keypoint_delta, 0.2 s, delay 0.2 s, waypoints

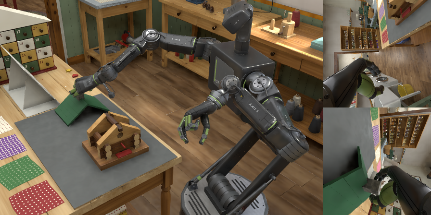R -416 918 1576, -46 64 62, -81 0 -59, 44, tips 15 18 124, 24 76 126, 6 76 126, -10 40 66, -21 39 60. L 113 739 951, -10 71 -70, 99 0 -15, 35, tips 15 -22 124, 24 -72 126, 6 -72 125, -10 -40 66, -21 -39 59. Base. Camera 1049, 0 54 84, 100 0 0

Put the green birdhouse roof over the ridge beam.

R501503499504501503497501498t500500500i500500500m500500500r500500499l500500500 L501500499504500500495500502t500500500m501499500r500500500l500500500 B500500499
